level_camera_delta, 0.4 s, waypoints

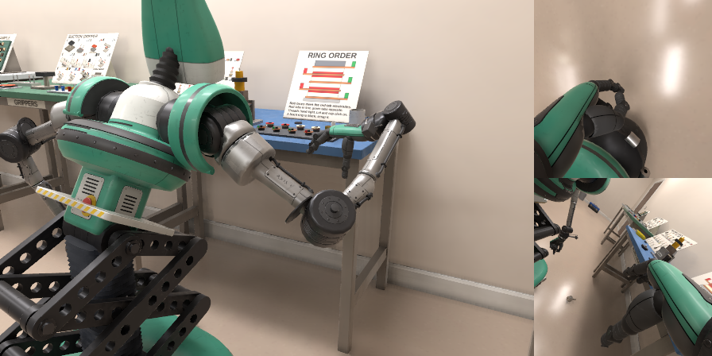R 157 301 1103, -34 90 26, -72 -43 55, 96, tips 15 -12 123, 21 106 124, 4 106 125, -13 107 122, -28 104 102. L -580 800 1273, 64 77 3, 75 -63 22, 0, tips 33 -78 95, 29 -110 121, 5 -40 64, -9 -38 58, -22 -38 54. Base. Camera 1049, 0 30 95, 100 1 0

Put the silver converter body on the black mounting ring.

R500500500500500500500t500500500i500500500m500500500r500500500 L500501500500501499500t500499500i500500500m500500500r500500500l500500500 B505393499
